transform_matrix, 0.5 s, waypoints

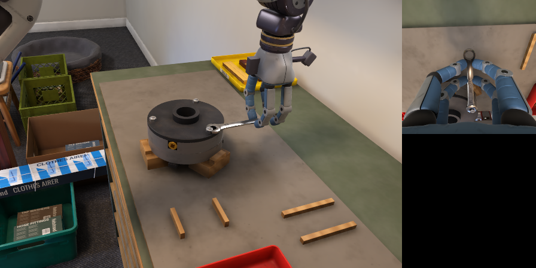R 973 154 110, 0 0 -100, 0 -100 0, 7, tips 19 -10 146, 18 13 146, -18 14 146, -18 -10 146. Base. Camera 617 -377 483, 31 77 -56, 94 -35 4
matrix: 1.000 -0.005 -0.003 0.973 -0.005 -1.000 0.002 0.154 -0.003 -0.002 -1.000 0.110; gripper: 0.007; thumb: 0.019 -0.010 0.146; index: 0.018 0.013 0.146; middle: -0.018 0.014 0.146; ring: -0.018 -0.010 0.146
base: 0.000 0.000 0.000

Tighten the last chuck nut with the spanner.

matrix: 1.000 -0.005 -0.003 0.963 -0.005 -1.000 0.002 0.151 -0.003 -0.002 -1.000 0.111; gripper: 0.000; thumb: 0.019 0.007 0.138; index: 0.018 -0.010 0.135; middle: -0.019 -0.013 0.132; ring: -0.019 0.013 0.134
